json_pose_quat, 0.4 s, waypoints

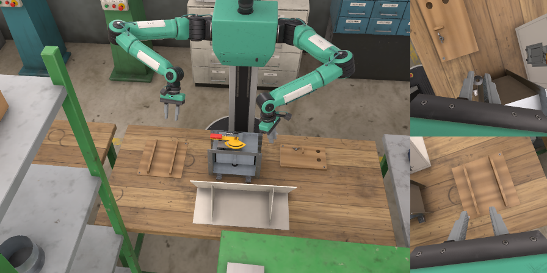R 535 -321 195, 47 -7 -88, -15 -99 0, 40. L 619 165 180, 11 22 -97, 88 -47 -1, 18. Base. Camera 1870 54 1579, -66 -11 -75, -12 99 -4
{"right": {"position": [0.535, -0.321, 0.195], "rotation": [0.018, 0.967, -0.071, 0.245], "gripper": 0.040}, "left": {"position": [0.619, 0.165, 0.180], "rotation": [0.068, -0.850, -0.511, -0.104], "gripper": 0.018}, "base": [0.000, 0.000, 0.000]}

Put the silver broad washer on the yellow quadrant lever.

{"right": {"position": [0.535, -0.322, 0.195]}, "left": {"position": [0.663, 0.043, 0.250], "rotation": [0.055, -0.898, -0.422, -0.109], "gripper": 0.009}}
